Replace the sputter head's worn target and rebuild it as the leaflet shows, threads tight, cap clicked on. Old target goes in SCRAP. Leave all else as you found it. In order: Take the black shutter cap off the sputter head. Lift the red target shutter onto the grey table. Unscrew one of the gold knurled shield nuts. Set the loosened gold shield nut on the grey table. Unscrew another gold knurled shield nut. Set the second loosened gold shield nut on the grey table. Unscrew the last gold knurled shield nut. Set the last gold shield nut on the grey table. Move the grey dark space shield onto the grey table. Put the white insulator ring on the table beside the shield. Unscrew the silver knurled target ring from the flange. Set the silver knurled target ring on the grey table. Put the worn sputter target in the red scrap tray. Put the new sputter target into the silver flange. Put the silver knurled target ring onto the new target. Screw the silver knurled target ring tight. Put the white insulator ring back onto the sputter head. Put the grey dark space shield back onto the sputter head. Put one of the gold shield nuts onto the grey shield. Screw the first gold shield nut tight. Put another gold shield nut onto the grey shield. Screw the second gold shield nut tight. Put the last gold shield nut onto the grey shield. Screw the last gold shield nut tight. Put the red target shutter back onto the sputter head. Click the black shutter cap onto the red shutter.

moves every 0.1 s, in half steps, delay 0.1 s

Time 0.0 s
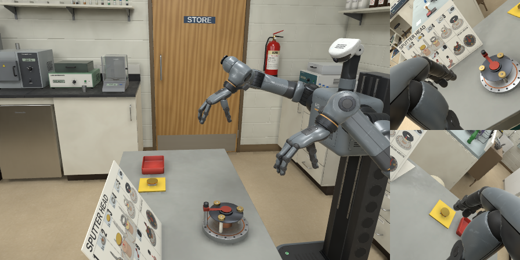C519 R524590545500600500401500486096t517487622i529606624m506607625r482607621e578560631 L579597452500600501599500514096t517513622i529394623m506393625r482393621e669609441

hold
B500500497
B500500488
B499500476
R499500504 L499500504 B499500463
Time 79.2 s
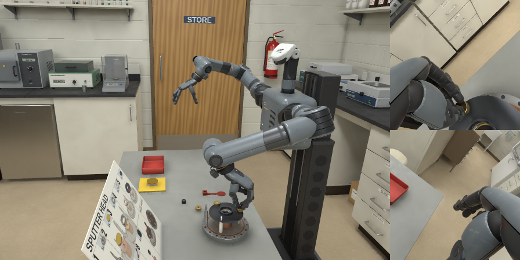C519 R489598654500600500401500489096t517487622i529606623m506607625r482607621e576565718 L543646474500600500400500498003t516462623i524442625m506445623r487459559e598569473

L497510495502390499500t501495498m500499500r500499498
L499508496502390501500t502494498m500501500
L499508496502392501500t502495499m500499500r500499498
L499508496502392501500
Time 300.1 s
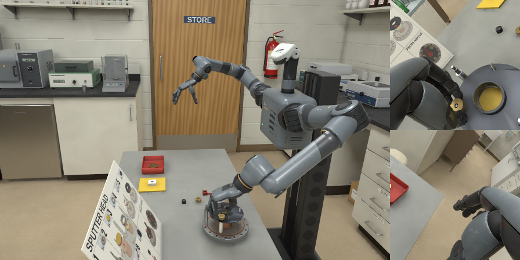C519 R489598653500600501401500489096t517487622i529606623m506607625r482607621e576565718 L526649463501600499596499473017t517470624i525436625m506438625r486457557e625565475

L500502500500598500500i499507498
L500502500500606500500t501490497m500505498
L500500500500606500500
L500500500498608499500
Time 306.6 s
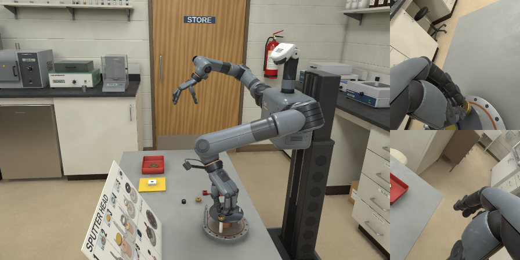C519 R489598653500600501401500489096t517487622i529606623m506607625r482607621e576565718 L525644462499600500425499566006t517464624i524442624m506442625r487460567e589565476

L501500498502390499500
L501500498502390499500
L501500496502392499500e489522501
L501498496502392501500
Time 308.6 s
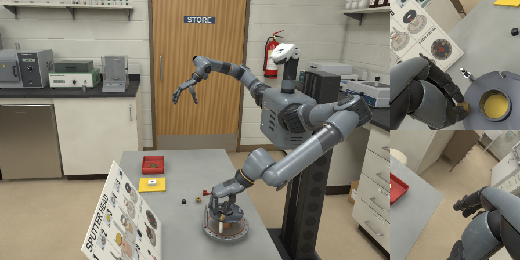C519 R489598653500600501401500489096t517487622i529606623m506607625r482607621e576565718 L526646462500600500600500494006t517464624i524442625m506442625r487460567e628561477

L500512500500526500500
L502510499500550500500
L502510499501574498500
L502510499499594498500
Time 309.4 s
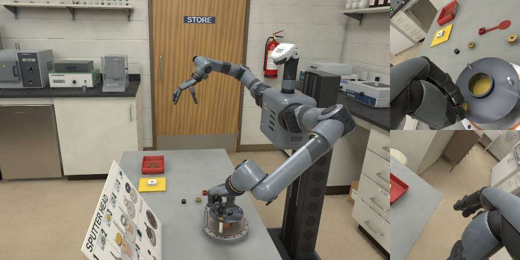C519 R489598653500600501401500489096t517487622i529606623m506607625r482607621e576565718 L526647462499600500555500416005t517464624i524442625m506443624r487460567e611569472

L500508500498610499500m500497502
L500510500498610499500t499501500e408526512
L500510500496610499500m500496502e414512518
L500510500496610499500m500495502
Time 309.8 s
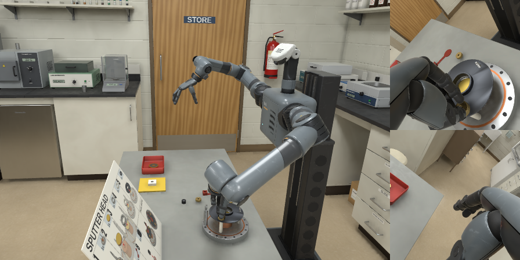C519 R489598654500600501401500489096t517487622i529606623m506607625r482607621e576565718 L525646462499600501476500403005t517465624i524443625m506444624r487460567e592575473

L500512500496610499500i500500499
L498512501496610499500t500499500m500494502
L498512501498610499500i500499500
L498512501499612498500m500493503
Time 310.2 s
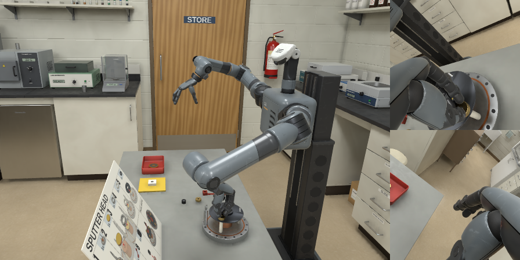C519 R489598654500600501401500489096t517487622i529606623m506607625r482607621e576565718 L526646462499600500413499450005t516465624i524443624m506445623r487460567e581575476

L498512501498612499500t500499500
L498512501498610499500m500492504
L499512502498610499500
L500512500498610499500m500492504
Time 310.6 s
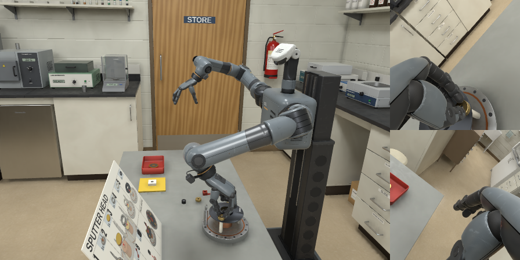C519 R489598654500600500401500489096t517487622i529606623m506607625r482607621e576565718 L525646462499600500404500529005t517464624i525441624m506444623r487460567e584570476

L500512500500610500500t500501500
L500512500500612500500m500492504
L498512499500612500500i500502500
L498512499498610499500i500503500
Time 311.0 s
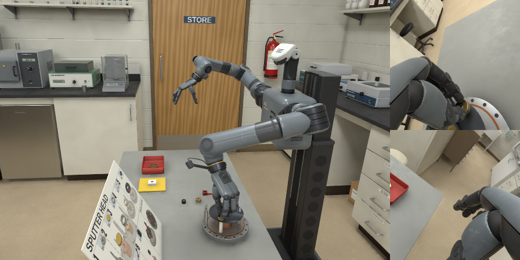C519 R489598654500600500401500489096t517487622i529606623m506607625r482607621e576565718 L525646462499600500456500590006t517464624i525441625m506443624r487460567e597566474

L498512499498610499500m500492504
L500512500500610500500
L500512500500606500500e594504511
L502512501500600500500i500502499m500493504
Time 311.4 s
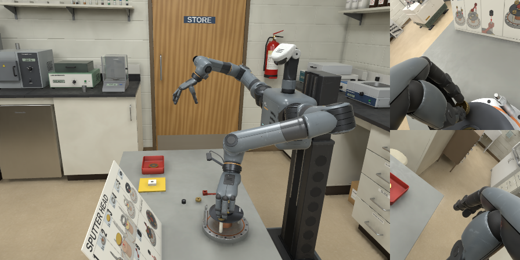C519 R489597654500600500401500489096t517487622i529606623m506607625r482607621e576565718 L525646462500600500535500594006t517464624i524442625m506442624r487460567e617565474

L500508500500586500500
L500498500499550502500i500503499
L500490500m500493504
L500492500500504500500i500501499m500495503
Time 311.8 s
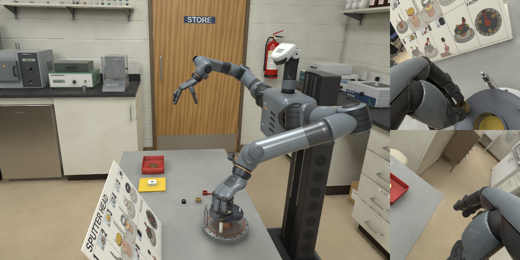C519 R489597653500600501401500489096t517487622i529606623m506607625r482607621e576565718 L525646462500600499580500559006t517464624i524443625m506441626r487460567e629566476

Li500499500m500504498
Lm500507497
Li500498501m500506497
L500500500502494501500
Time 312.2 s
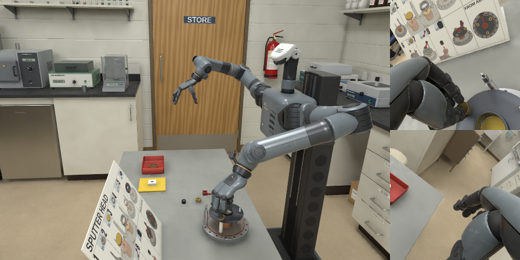C519 R489597653500600501401500489096t517487622i529606623m506607625r482607621e576565718 L525645462500600499582500558007t517464624i524443624m506439626r487460567e630566476

L499500502502474501500m500501499
L499502502501450498500
L498502501501422498500
L498502501501400498500
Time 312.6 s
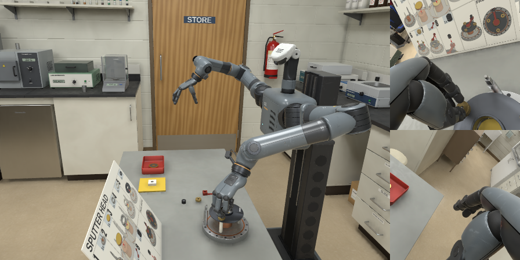C519 R489597653500600501401500489096t517487622i529606623m506607625r482607621e576565718 L526645462500600500569499573006t517464624i524442625m506442625r487460567e627566476

L498502501501390498500
L498500501501388498500
L499500502501388498500e392500502
L500500500501388496500
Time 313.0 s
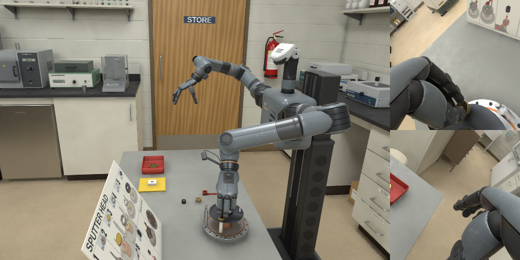C519 R489598653500600501401500489096t517487622i529606623m506607625r482607621e576565718 L525645462499600501498499600006t517464624i524442625m506442625r487460567e609565473

L498496499501388496500
L499500502501388496500
L499502502501390498500
L500502500501390498500
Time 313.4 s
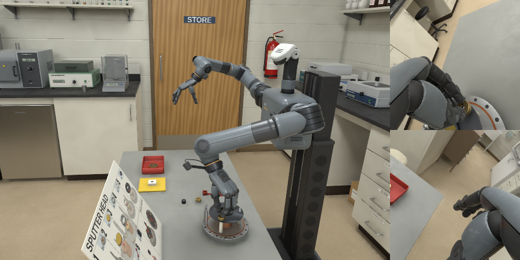C519 R489598653500600501401500489096t517487622i529606623m506607625r482607621e576565718 L525644462499600500424500565006t517464624i524442625m506442625r487460567e590567475

L501500498502390499500
L501498498502390499500
L501498498502390499500
L501500496502392501500
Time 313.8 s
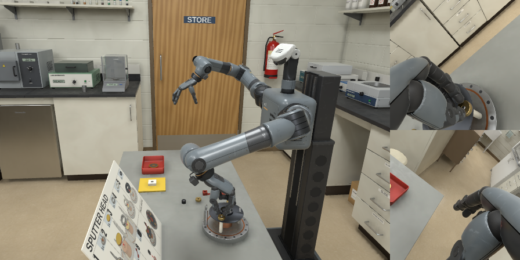C519 R489598653500600501401500489096t517487622i529606623m506607625r482607621e576565718 L525645462500600500401500487006t517464624i524442625m506442625r487460567e581573477

L503500497502392501500e523510490
L503498497502390501500
L501496496502390501500
L503498497502390501500
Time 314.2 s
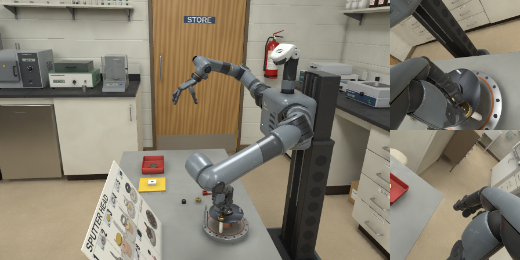C519 R489598653500600501401500489096t517487622i529606623m506607625r482607621e576565718 L525645462501600500441500419006t517464624i524442625m506442625r487460567e585576475

L502498499499390502500
L502498499499388502500
L504500501501388502500
L504500501501390502500
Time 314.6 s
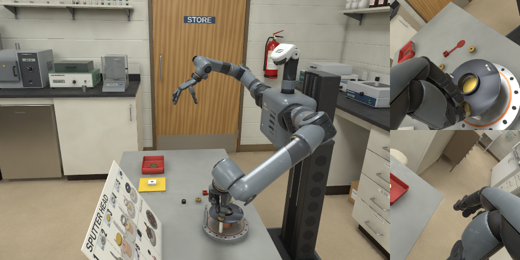C519 R489598653500600501401500489096t517487622i529606623m506607625r482607621e576565718 L526645462501600499520499402006t517464624i524442625m506442625r487460567e602572472

L501500502501390502500
L501500502501392502500
L503500503499400502500
L501498502498408501500
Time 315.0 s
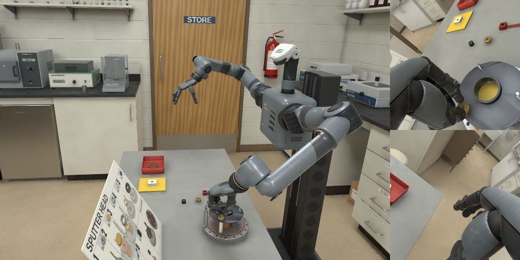C519 R489598653500600501401500489096t517487622i529606623m506607625r482607621e576565718 L526646462502600501590499457006t517464624i524442625m506442625r487460567e624563476

L499502504499436504500
L499508504499472504500
L500512500499496502500
L501514498500510500500
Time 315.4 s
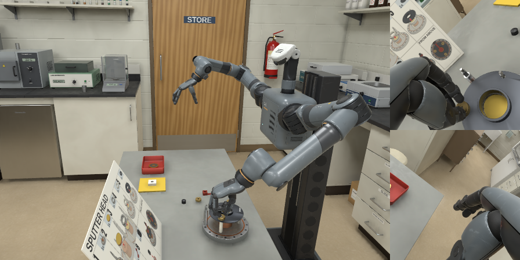C519 R489598653500600501401500489096t517487622i529606623m506607625r482607621e576565718 L526646463500600500600500494006t517464624i524442625m506442625r487460567e627560478

L500510500500528500500
L502510499498552499500
L501510498499576498500
L501510498499596498500m500498501
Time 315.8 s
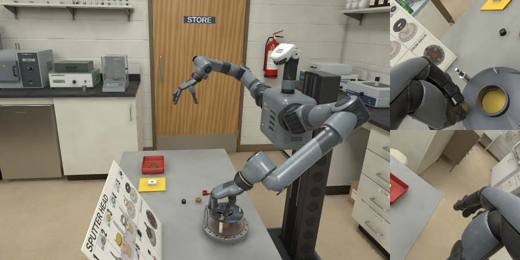C519 R489598654500600500401500489096t517487622i529606623m506607625r482607621e576565718 L526647463499600499594500467005t517464624i525441625m506444624r487460567e623564475

L501508498499608498500m500498502
L500508500500612500500i500501499m500497502
L500508500498612499500
L500508500499610498500i500502499m500496502e403534499
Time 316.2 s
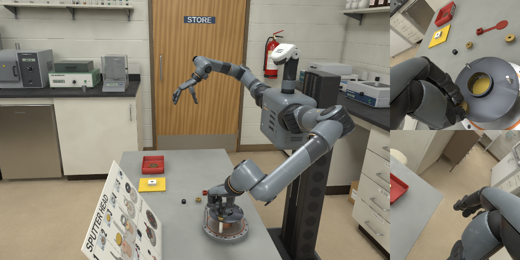C519 R489598653500600501401500489096t517487622i529606623m506607625r482607621e576565718 L526647462499600500552500415005t517464624i525441625m506444624r487460567e611569472

L500508500499610498500e403530507
L500508500498610499500m500495503e410524513
L500508500498610499500
L499510502497610497500m500494503
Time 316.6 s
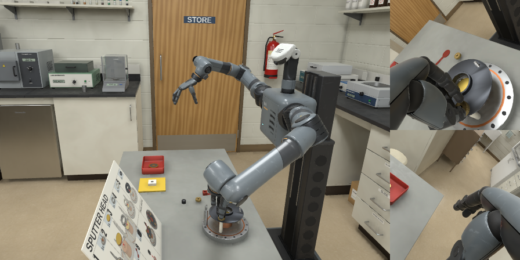C519 R489598653500600501401500489096t517487622i529606623m506607625r482607621e576565718 L525647462499600500474500403005t517464624i525441624m506445624r487460567e592576473

L499510502497610497500i500503500
L499510502498612499500t500499500m500492503
L499512502498612499500
L498512501498610499500m500491504e494474507
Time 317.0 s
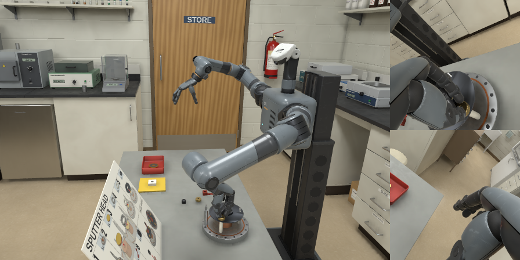C519 R489598654500600501401500489096t517487622i529606623m506607625r482607621e576565718 L525646462499600500408499462004t517464624i524443625m506445623r487460567e581575476

L498512501498610499500e508470502
L498512501498612499500m500491504e526472497
L498514501498612499500e537474493
L498514501500610500500m500491504
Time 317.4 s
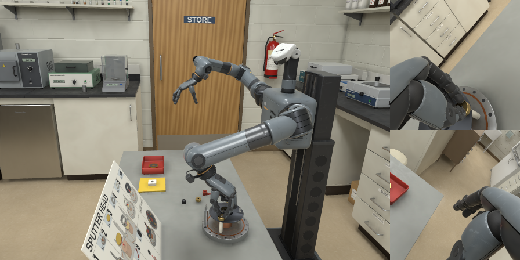C519 R489598654500600501401500489096t517487622i529606623m506607625r482607621e576565718 L525646462499600499409500541005t517464624i525442625m506443624r487460567e586568476

L500514500500610500500
L500514500500610500500t500501500
L500514500498610499500
L498514499498612499500m500492505
